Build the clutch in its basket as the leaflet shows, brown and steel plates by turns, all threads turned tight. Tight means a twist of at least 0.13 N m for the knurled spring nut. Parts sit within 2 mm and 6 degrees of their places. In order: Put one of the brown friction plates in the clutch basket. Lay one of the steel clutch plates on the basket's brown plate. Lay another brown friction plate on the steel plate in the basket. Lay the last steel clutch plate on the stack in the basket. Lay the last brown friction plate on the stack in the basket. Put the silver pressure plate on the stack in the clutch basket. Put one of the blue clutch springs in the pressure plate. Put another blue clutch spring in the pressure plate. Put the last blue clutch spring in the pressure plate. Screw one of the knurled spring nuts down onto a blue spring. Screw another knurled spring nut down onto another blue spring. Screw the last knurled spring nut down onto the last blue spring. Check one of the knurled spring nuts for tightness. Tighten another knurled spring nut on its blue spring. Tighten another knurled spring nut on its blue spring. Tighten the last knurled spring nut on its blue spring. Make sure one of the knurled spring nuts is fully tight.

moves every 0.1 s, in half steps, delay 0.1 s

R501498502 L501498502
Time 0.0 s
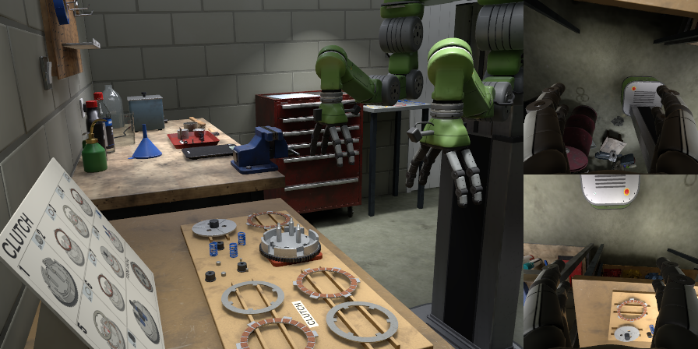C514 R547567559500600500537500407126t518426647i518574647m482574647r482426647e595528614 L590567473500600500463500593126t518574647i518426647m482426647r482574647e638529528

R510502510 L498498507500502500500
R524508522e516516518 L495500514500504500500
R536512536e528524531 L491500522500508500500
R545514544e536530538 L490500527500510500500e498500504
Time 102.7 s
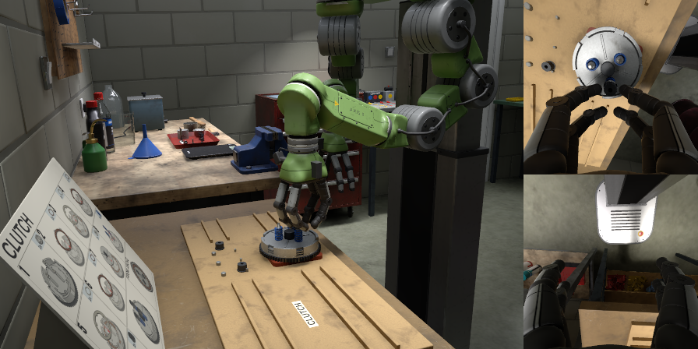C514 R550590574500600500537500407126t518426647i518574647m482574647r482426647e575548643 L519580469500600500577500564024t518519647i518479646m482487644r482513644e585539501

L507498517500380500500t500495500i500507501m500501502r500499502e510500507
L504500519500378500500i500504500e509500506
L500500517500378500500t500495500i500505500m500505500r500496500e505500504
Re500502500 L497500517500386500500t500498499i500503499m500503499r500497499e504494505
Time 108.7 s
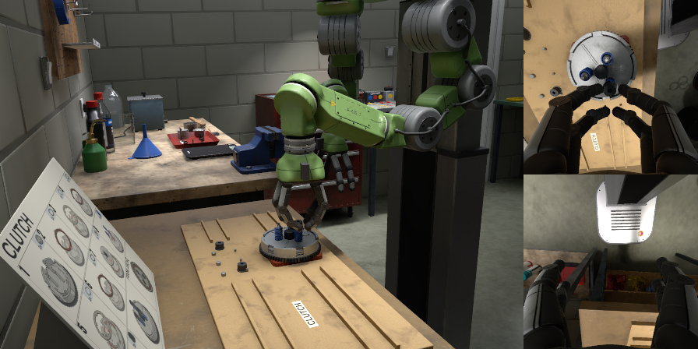C514 R550590574500600500537500407126t518426647i518574647m482574647r482426647e575548643 L518580468500600500597500525021t519518647i518481647m482491643r482511644e584539501

L514500512500378500500i500501500m500493502r500505502e514504509
L512500516500380500500t500497500i500504500m500497503r500503503e513504508
L507500517500380500500t500495500i500506500m500499503r500500503e510504507
L504500519500378500500t500495500i500506500r500498501e509500506
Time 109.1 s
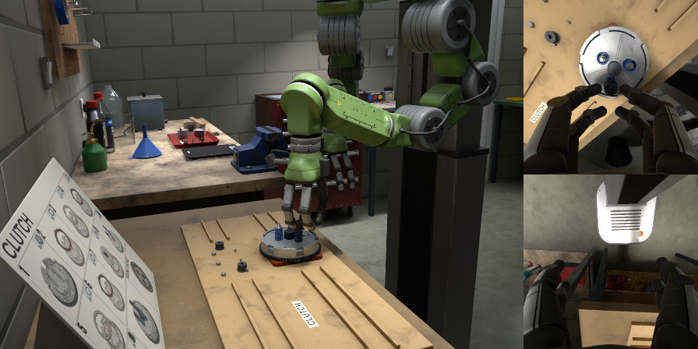C514 R550590574500600500537500407126t518426647i518574647m482574647r482426647e575549643 L520580470500600500543500590024t519520647i518480647m482486645r482516645e587539502

L500500517500378500500t500495500i500506500m500502501r500496500e506498505
L497498517500386500500t500497499i500504499m500503499r500497499e502494503
L497500510500428500500t500494497i500509496m500507497r500492497
L500502503500482500500t500491496i500513494m500512495r500489495
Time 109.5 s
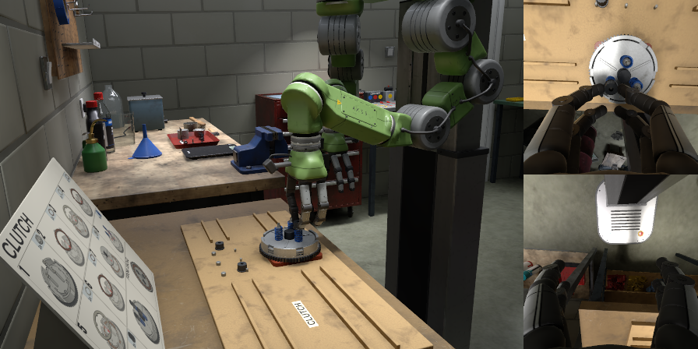C514 R550590574500600500537500407126t518426647i518574647m482574647r482426647e575549643 L520580474500600500462500592016t519516647i518484648m482488647r482513647e588539503

L502502493500546500500t500490496m500510495r500490495
L504500485500594500500t500490496i500513495m500508497r500492497
L503500480500616500500i500514495r500494498
L499500481500620500500
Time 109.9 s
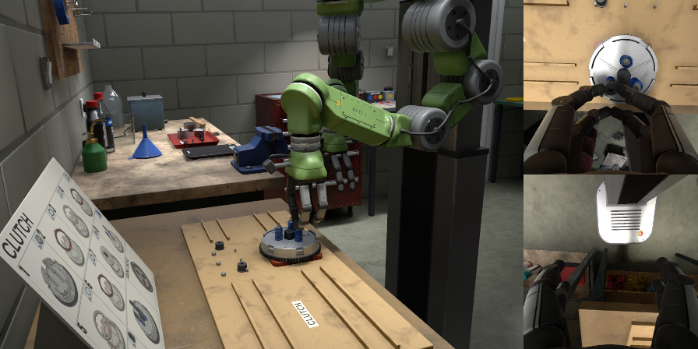C514 R550590574500600500537500407126t518426647i518574647m482574647r482426647e575549643 L521581473500600499482501598014t519515646i518485646m482494644r482507643e588540503

Re500502500 L494500482500622500500e488504491
L491500484502622499500e487496492
Re500502500 L488500487500622500500e487492492
L486500491500622500500e487498492
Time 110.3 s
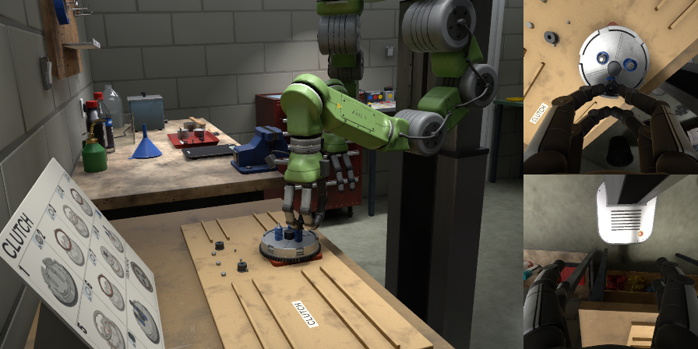C514 R550590574500600500537500407126t518426647i518574647m482574647r482426647e575549643 L520581469500600500562500578014t519515646i518485647m482494644r482507644e586542501

L484500495500622500500e485496493
L483500497500622500500e485496493
L482500503500622500500e486498495
L485500506500614500500t500493498i500511496m500505498r500495498e488502497
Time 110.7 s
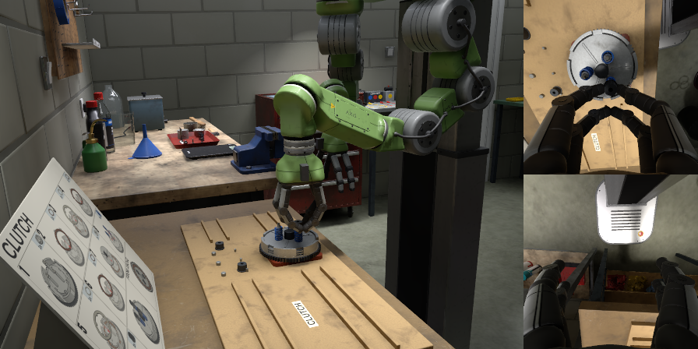C514 R550590574500600500537500407126t518426647i518574647m482574647r482426647e575549643 L516581467500600500600500504014t519514646i518484647m482494644r482507644e582541500

L492498506500572500500t500498499i500504499m500502499r500498499e494502499
Lt500501500i500499500m500499500r500501500e500500500
L502498503i500499500m500499500
L504498502500498500500t500502500i500498500m500498500r500502500
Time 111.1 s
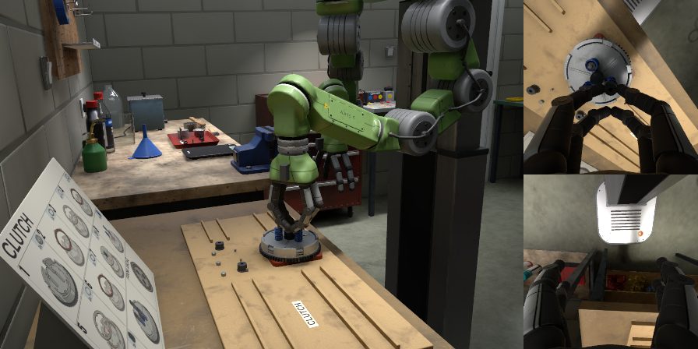C514 R550590574500600500537500407126t518426647i518574647m482574647r482426647e575549643 L514580468500600500588500452016t518516647i518484647m482494644r482507644e580541499

Lt500502500i500498500m500498500r500503500
Lt500504500i500496500m500493501r500507501
Lt500503500m500490502r500509502
Li500499500m500490502r500508502
